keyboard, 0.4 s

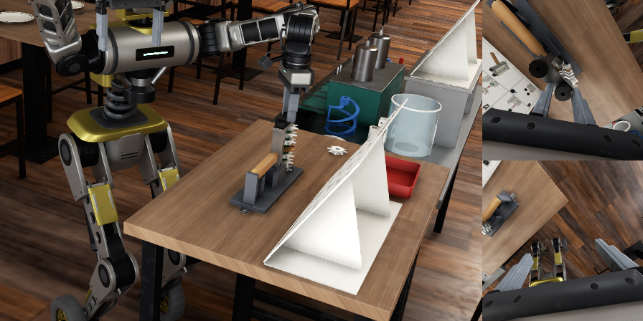R -189 376 1325, 0 100 0, -80 0 -60, 110. L 173 572 1520, 0 100 0, -20 0 98, 33. Base. Camera 741, 4 42 91, 100 -10 0

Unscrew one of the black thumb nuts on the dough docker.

L> e46
